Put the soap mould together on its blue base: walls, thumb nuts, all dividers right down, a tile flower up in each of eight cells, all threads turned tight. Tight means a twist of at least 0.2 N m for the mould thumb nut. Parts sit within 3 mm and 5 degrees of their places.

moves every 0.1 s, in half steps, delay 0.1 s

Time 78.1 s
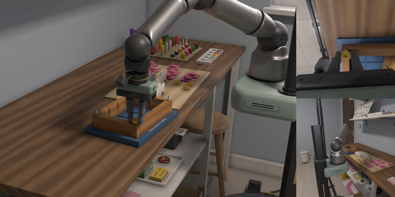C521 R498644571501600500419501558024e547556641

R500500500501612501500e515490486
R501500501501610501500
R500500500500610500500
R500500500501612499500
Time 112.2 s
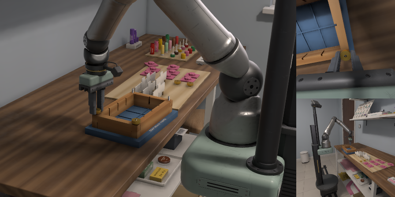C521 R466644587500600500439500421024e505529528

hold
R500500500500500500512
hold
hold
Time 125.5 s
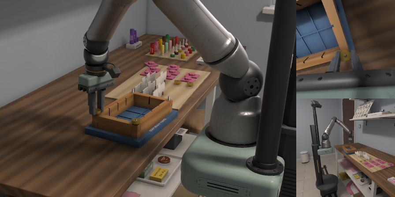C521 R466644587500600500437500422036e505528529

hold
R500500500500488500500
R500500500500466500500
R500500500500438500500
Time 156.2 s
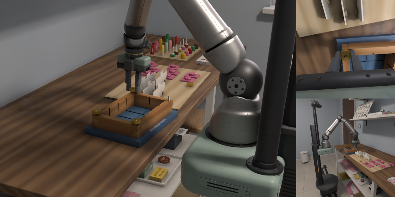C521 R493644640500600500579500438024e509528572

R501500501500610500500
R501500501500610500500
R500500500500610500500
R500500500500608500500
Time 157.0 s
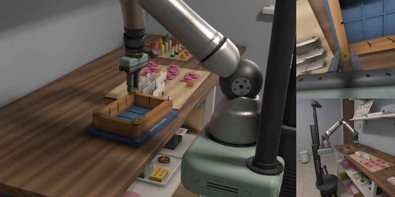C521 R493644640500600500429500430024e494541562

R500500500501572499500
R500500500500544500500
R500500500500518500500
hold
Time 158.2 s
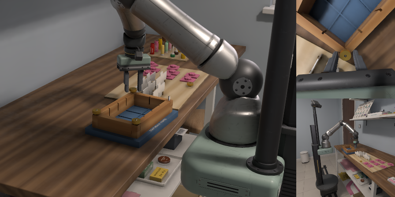C521 R493644640500600500407500464036e492543560

R500500500500424500500
R500500500500400500500e525474515
R500500500500390500500
R500500500500388500500
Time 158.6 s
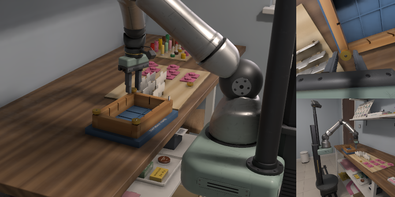C521 R493644640500600500453500412036e498537564

R500498500500388500500
R500500500500388500500
R500500500500390500500
R500500500500390500500
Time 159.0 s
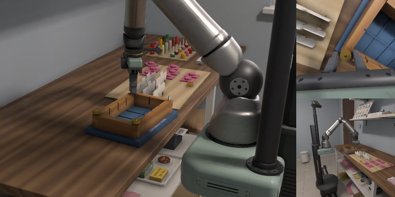C521 R493644640500600500536500407036e506531569

R500500500500388500500
R500500500500388500500
R500500500500388500500e528484521
R501498499500390500500
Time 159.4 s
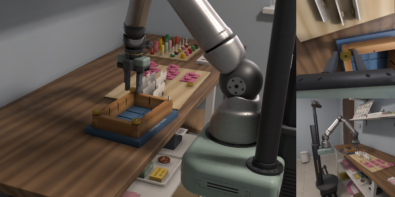C521 R493644640500600500597500477036e513526574

R500500500499390499500
R500500500499390499500
R500500500500388500500
R500500500500388500500
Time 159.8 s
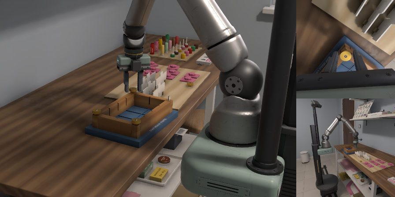C521 R493644640500600500587500550036e520524580

R500500500500388500500
R500500500500390500500
R500498500500390500500
R500500500500392500500
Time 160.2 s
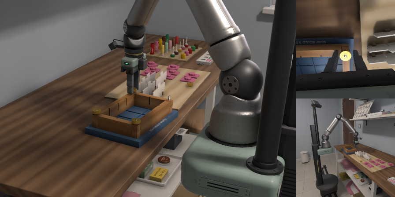C521 R493644640500600500519500598036e527522585

R500500500500414500500
R500500500499442499484
R500500500499470499500
R500502500500490500500
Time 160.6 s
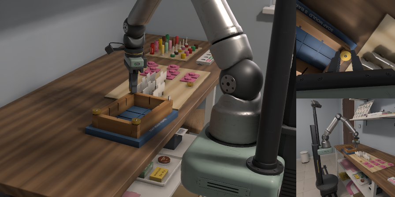C521 R493644640501600500471500596024e530522587

hold
R500502500500504500494
R500502500500524500500
R500502500500548500500e485502487
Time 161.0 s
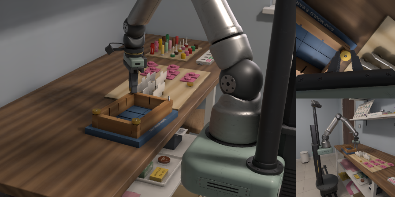C521 R493644640500600500483500598024e530522587

R500502500500576500500
R500502500500600500500
R500502500500612500500
R500502500500614500500
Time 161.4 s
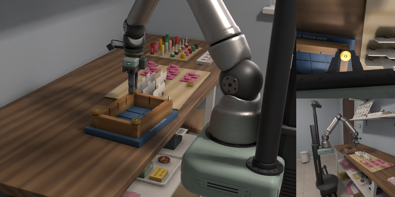C521 R493644640500600500546500589024e524523583

R500502500500612500500
R500502500500612500500
R500502500500614500500e464510474
R500502500500614500500
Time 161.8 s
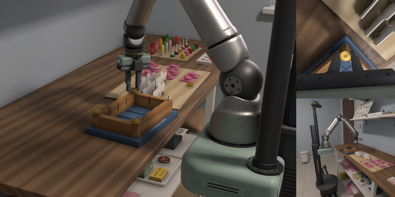C521 R493644641500600500597500523024e518525578

R500502500500612500500
R500502500501612499500
R500502500501612499500
R500502500500612500500
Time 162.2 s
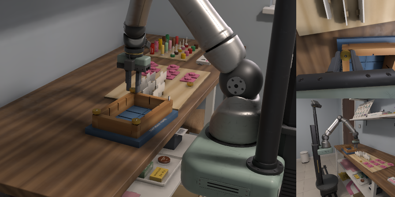C521 R493644640500600500581500441024e511528573

R500502500500612500500
R500502500500612500500e460526472
R500502500500612500500
R500502500501612499500
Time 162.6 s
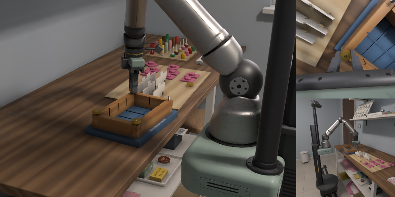C521 R493644640500600500508500400024e503533567

R500502500501612499500
R500502500500612500500
R500502500500610500500
R500502500500606500500
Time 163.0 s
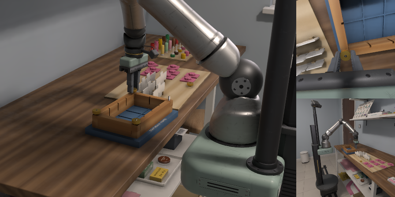C521 R493644640500600500429500429024e495539562

R499502501500586500500
R499502501500562500500e479526487
R499502501501532499500
hold
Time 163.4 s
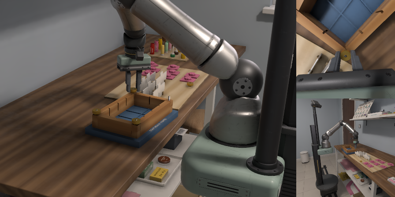C521 R493644640500600500404500471024e491544560

R500502500500500500500
hold
R500500500500500500512
hold
hold
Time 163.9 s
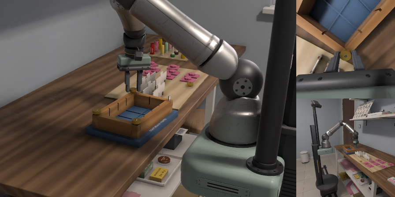C521 R493644640500600500404500471036e491544559

hold
R500502500500496500500
R500502500500476500500
R500500500500452500500
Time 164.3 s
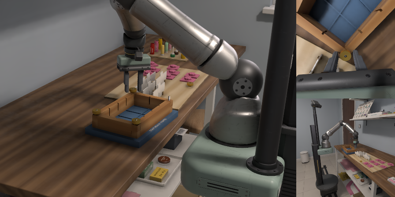C521 R493644640500600500407500463036e492544560

R501498501500424500500
R501500501500400500500
R500500500500392500500
R499500499500390500500
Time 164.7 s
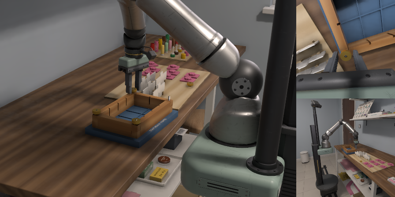C521 R493644640500600500453500412036e498537564

R500500500500388500500e529474519
R500498500500388500500
R500500500500388500500
R500500500500390500500
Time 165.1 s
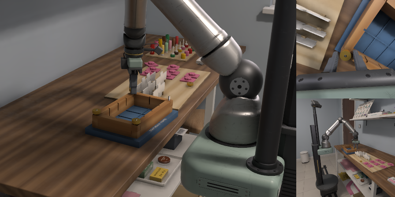C521 R493644640500600500536500407036e505531569

R500500500500390500500
R500500500500388500500
R501500501499388499500
R500498500499388499500
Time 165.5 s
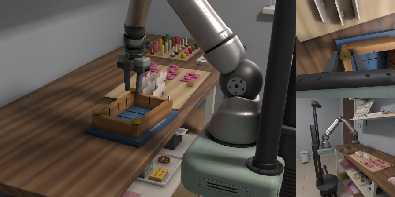C521 R493644640500600500594500467036e513527575

R500500500500390500500
R500500500500390500500
R500500500500388500500
R500500500500388500500
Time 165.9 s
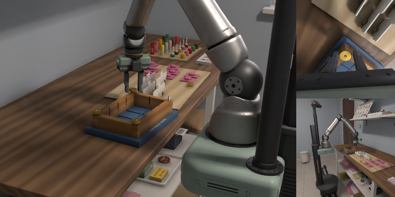C521 R493644640500600500587500550036e520524580

R500500500500390500500e524494519
R500500500500390500500
R500500500500388500500
R500500500500392500500
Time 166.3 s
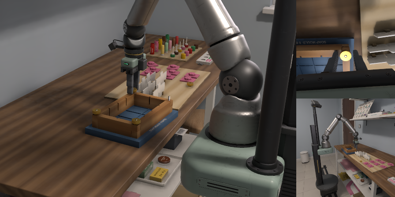C521 R493644640500600500518500598036e526522584

R500500500500414500500
R500500500500442500484
R500500500499470499500
hold
